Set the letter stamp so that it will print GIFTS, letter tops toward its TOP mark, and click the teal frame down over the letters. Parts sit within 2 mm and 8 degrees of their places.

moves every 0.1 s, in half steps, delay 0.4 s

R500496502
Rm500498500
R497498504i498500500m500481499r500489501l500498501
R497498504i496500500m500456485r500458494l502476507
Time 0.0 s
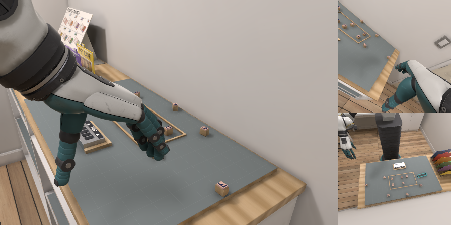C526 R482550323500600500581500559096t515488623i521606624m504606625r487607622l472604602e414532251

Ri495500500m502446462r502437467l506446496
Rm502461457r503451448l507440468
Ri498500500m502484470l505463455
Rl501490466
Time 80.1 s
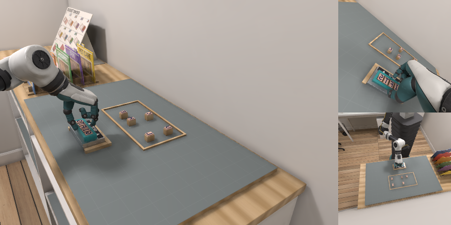C526 R442591421499600499584501555024t515520624i515575625m506544572r490541563l478539558e379553340

R500504502
hold
R498498502
hold
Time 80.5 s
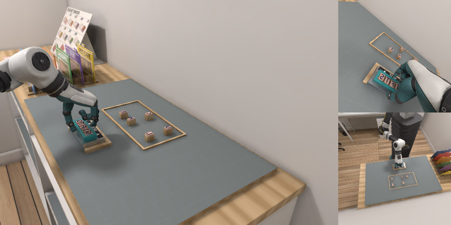C526 R441593421499600500584501555027t515518624i515576625m506543574r490541566l479539559e378554341

hold
Rt500505500i500496500
hold
Rt500505500i500495500
Rt500499500i500496500
Ri500496500
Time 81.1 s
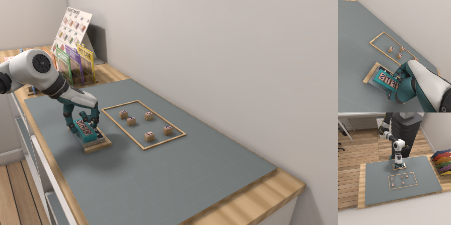C526 R441593421499600500584501555026t515518624i515576625m506543575r490541566l479539559e377554341

Ri500495500
Rt500506499i500496499m500500499
Rt501514497i501489497m500500497r500500498l500501498
Rt501521495i502483495r500500497l501500497
Rt502521495i503482495m500500497r500500497l501501497
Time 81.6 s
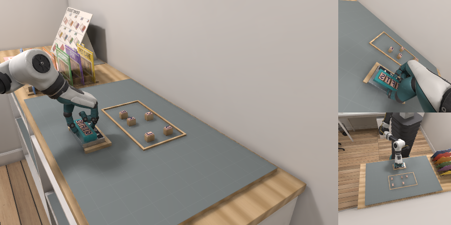C526 R441593421499600500584501555021t515520625i515570625m506543575r490541566l479539559e377554341

Rt502521495i503481494m500500497r500500497l501501497
R500494502m500500497r500500497
Rt501520495m500500497r500500497l500500498
Rm500500497r500500497l500500498
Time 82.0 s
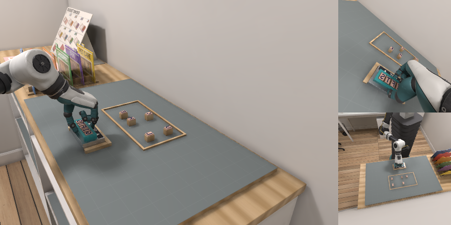C526 R441594421499600500584501555018t515522624i515568625m507543572r490541563l479539557e377554341

hold
Rm500500497r500501498l500501498
hold
Rt501516496i502486496
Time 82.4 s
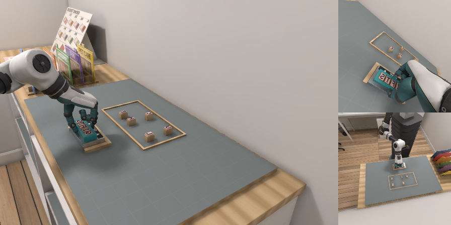C526 R441594421499600499584501555018t515523624i516568625m507543568r490541560l479540554e377554341

R498496502t500505499i500495499m500500501l500500501
R498498502t500499500i500501500m500500502r500499501l500499501
Rt500497500i500503500
R498494502t500495500i500505500
R498482502t500484500i500517500m500500504r500500503l500500503
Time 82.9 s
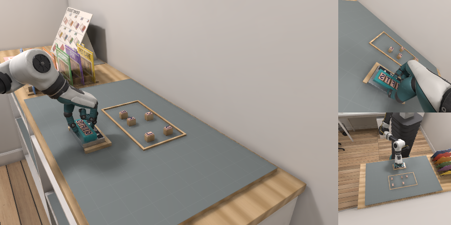C526 R441593421499600500584501555019t515522624i515569625m507543565r490541557l478541552e377554341

R497468504t500484500i500518500m500500506r500500504
R495450517t500489500m500500506r500499503l500500502
R490434537r500499503l500500502
R480430557
R475436573m500500501r500500502
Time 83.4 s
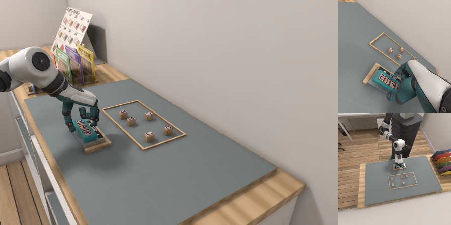C526 R441591421499600500584501555036t515511625i515581625m507543569r491540560l478540554e378554341

R474454581500500498500t500501500r499501503l501499503
R475474577
R478488559
R485494542
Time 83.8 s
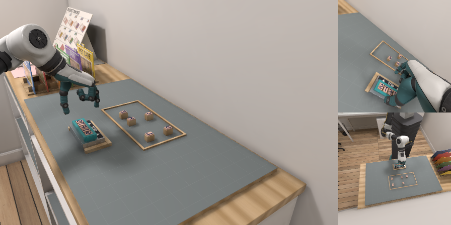C526 R439579429499600500584501555048t515503625i515589625m507543573r491539564l478540557e379556349

R493498519
hold
hold
hold
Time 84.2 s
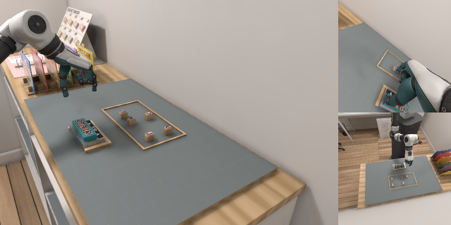C526 R434574444500600500584500555047t515504625i515589625m507543574r490540566l479539559e370561372

hold
hold
hold
R498496502
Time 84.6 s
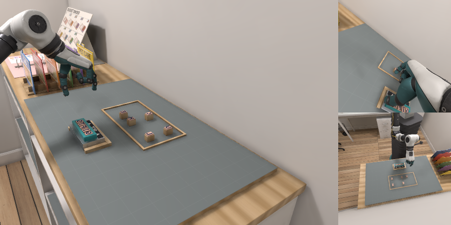C526 R434574445500600500584500555047t515504625i515589625m507543574r490540566l479539559e369561376

hold
hold
hold
hold
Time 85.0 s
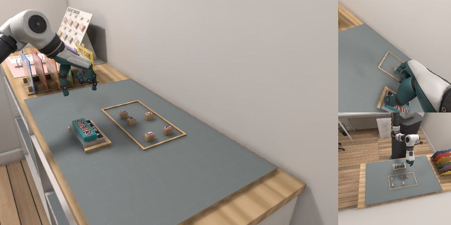C526 R434574445500600500584500555047t515504625i515589625m507543574r490540566l479539559e369561376

hold
hold
hold
hold
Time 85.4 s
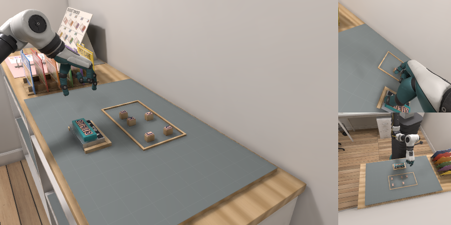C526 R434574445500600500584500555047t515504625i515589625m507543574r490540566l479539559e369561376

done
